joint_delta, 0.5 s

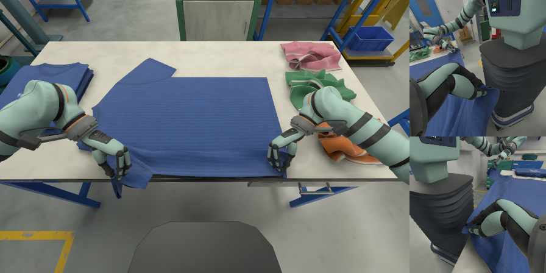R joints 39 59 -36 102 157 -114 4, 330 -212 847, -71 0 -71, 0 100 0, 0, tips 13 29 105, 18 42 106, 3 42 105. L joints 31 67 -22 123 152 -106 8, 290 209 904, -56 -2 -83, -3 100 0, 0, tips 13 -31 105, 18 -43 106, 6 -43 105. Torso joints 198. Base. Head 0 49. Camera 162 0 1302, 51 0 -86, 0 -100 0

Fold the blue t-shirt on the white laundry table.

R456520514557481530495500t504533483i498479489m501491495 L412527540579469546488500t504467483i498520489m498510494 B500500500
